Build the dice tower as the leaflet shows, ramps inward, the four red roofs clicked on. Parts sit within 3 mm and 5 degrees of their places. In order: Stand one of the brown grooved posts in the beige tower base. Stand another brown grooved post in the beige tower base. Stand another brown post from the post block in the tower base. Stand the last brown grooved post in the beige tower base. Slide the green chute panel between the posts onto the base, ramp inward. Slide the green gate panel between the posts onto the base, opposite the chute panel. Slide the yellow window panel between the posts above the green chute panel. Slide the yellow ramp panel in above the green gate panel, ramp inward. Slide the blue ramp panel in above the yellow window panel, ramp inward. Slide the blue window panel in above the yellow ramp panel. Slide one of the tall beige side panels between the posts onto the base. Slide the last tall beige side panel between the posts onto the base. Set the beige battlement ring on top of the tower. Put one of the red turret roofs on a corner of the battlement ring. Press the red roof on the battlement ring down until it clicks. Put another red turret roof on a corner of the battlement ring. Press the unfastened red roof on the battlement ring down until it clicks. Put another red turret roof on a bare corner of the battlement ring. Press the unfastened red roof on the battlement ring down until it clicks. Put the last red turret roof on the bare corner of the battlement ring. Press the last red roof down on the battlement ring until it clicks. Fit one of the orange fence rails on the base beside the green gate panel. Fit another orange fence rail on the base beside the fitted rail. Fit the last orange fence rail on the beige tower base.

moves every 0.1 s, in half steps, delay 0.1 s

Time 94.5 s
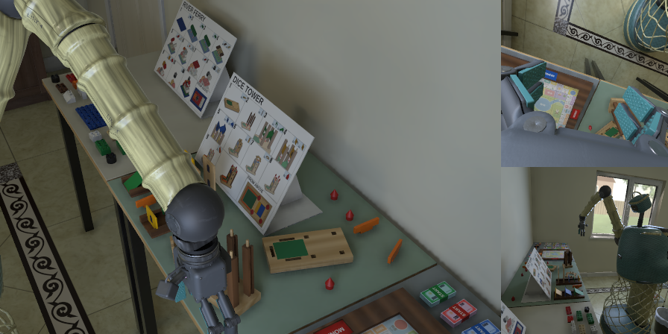C536 R479708431500600501446499584112e405587503

hold
R499498502
R499490502e500492500
R500482500e500482500
R500474500e501472498
R500466500e501466498
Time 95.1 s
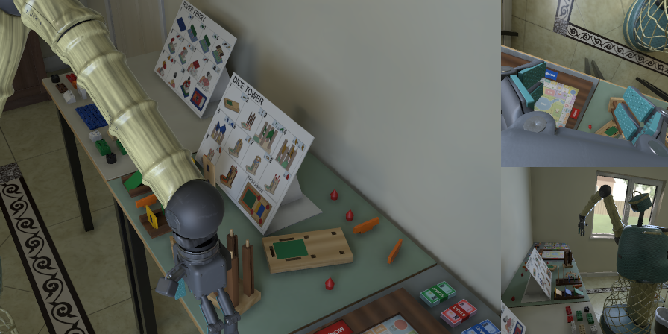C536 R479705431500600501446499584112e405585503

R499458502e499460502
R497452500e496458502
R497450500e494458501
R500456500e497460500
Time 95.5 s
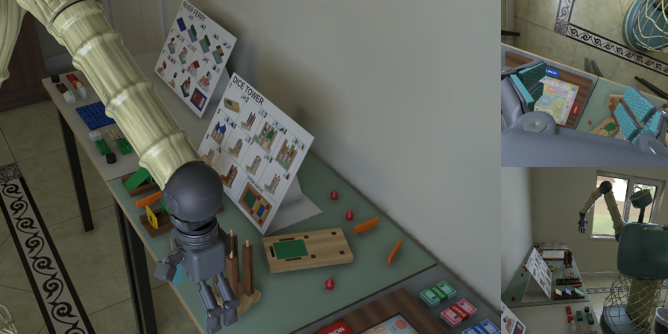C536 R478696431500600501446499584112e405577504

R500460500e500460500
R500460500e500460500
R500460500e500460500
R499462502e502462501
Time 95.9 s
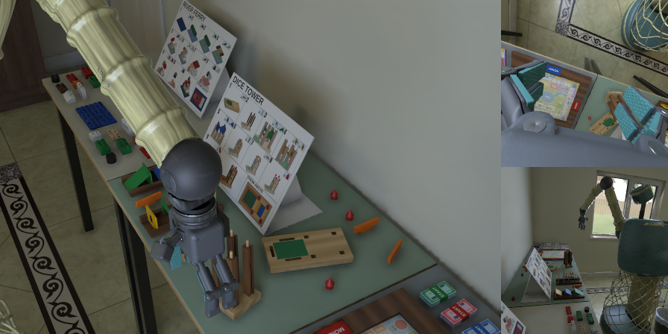C536 R479687431500600501446499584112e404568503

R499460502e500460500
R500460500e500460500
R500462500e501460498
R499460502e500460500
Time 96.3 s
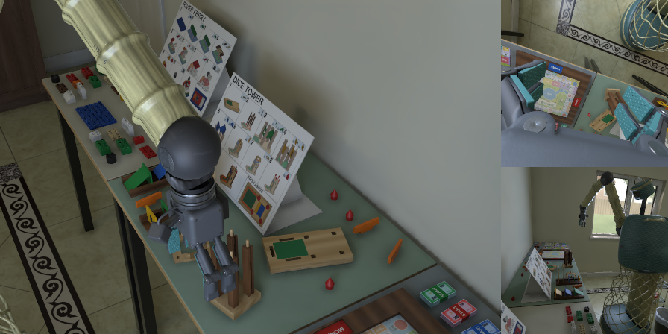C536 R479678431500600501446499584112e404559504

R499458502e500460500
R500460500e502460501
R500460500e500460500
R500460500e500460500
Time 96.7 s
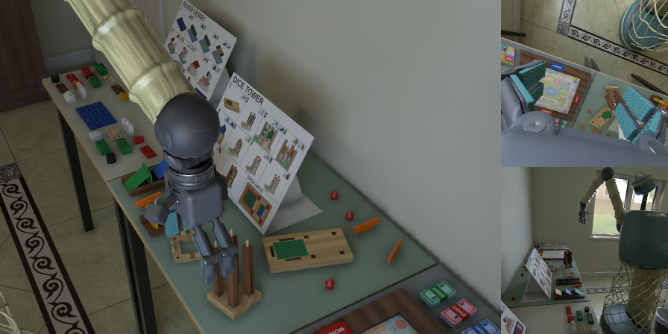C536 R479669431500600501446499584112e404550504

R497458500e500460500
R497458500e500458500
R499458502e500458500
R500458500e500458500
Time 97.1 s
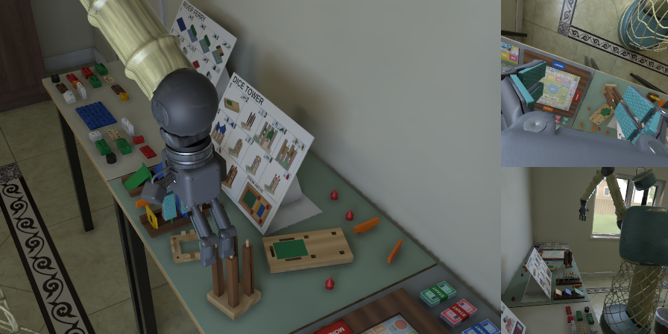C536 R478660431500600501446499584112e404541504

R500460500e500460500
R500462500e501462498
R499462502e500462500
R499460502e500460500
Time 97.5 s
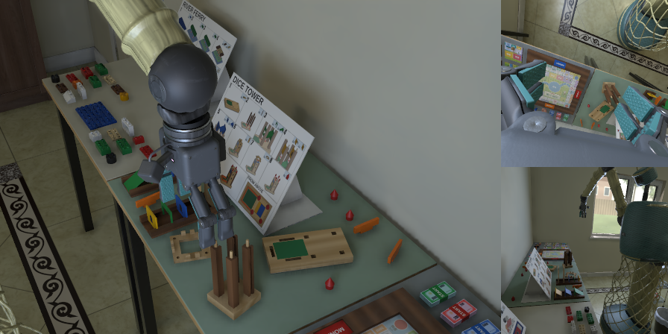C536 R479651431500600501446499584112e404532503

R499458502e500460500
R500460500e500460500
R500462500e503462500
R499468502e506462499
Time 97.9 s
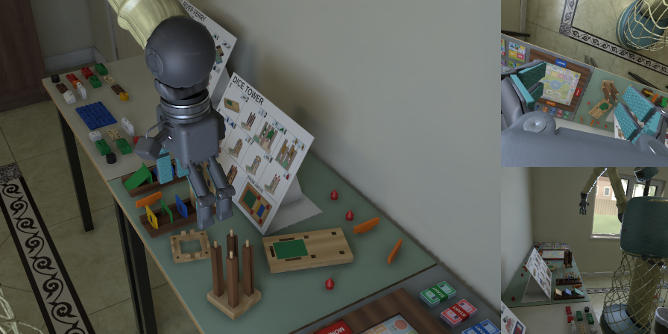C536 R479644431500600501446499584112e404523503

R499476502e506466499
R500486500e504480498
R500492500e500492500
hold
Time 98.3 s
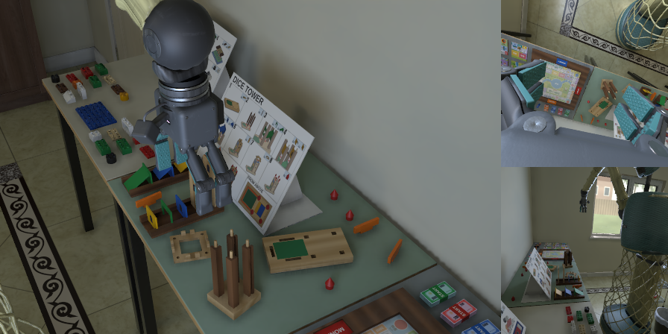C536 R479637431500600501446499584112e406517503

hold
hold
B500500501
B500500506
B500500512
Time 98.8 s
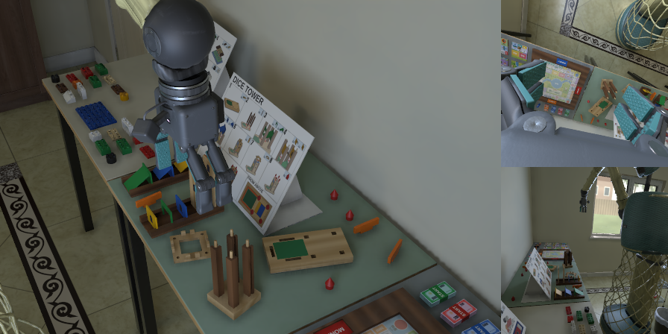C536 R479637432500600501446499584112e405516503

B500500519
B500500526
R499500504 B500500533
B500500539
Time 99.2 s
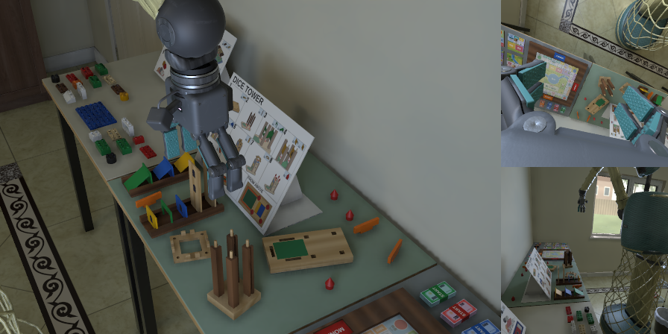C536 R482637441500600501442499581112e405516509

B500500544
B500500550
R499498502 B500500556
B500500561
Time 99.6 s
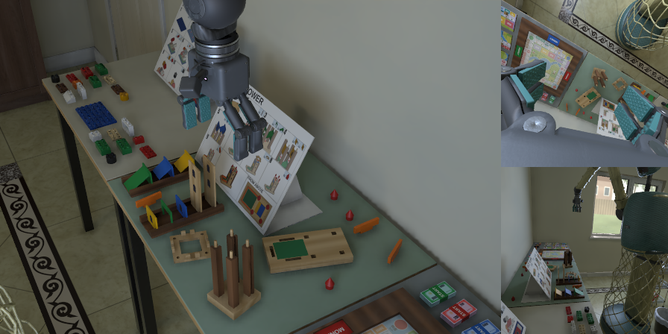C536 R488637465500600501431499573112e403517522

R498498503 B500500565
B500500569
R499498502 B500500572
R499498502 B500500576
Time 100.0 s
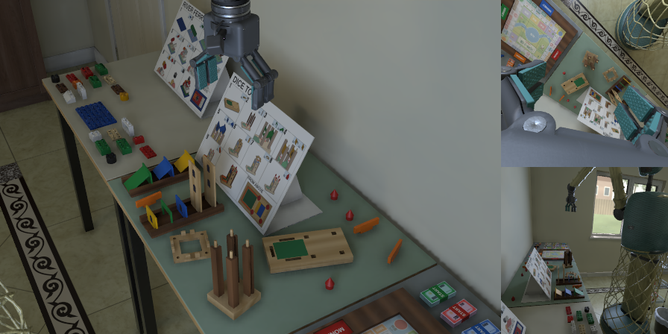C536 R491637502500600501418499558112e396517540

B500500578
B500500580
B500500582
B500500583
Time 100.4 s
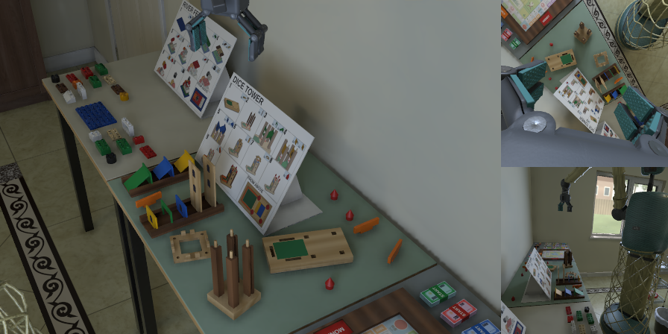C536 R486637545499600500407499537112e384517560

B500500583
B500500583
B500500582
B500500581
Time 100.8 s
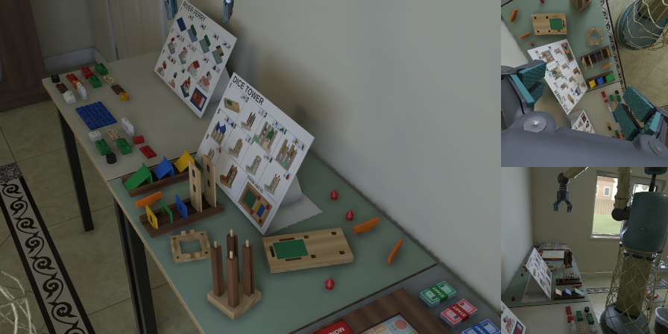C536 R468637589499600500401499512112e366517577

B500500579
B500500577
B500500574
B500500570
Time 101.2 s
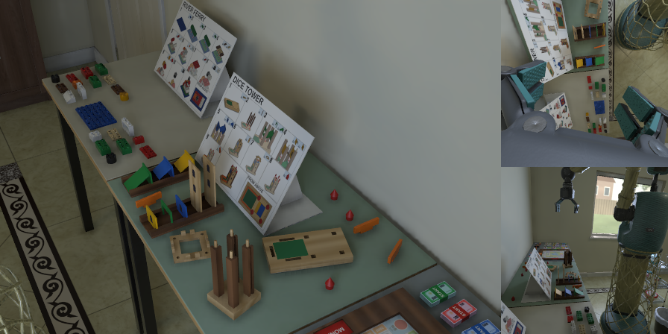C536 R441637625499600500401499487112e345517589

B500500566
B500500561
B500500556
B500500552
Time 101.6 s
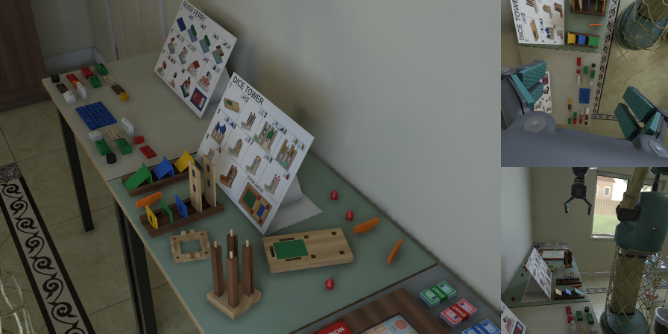C536 R412637650499600500406499467112e326517594

R501498498 B500500546
B500500540
R501500498 B500500534
R502500497 B500500528
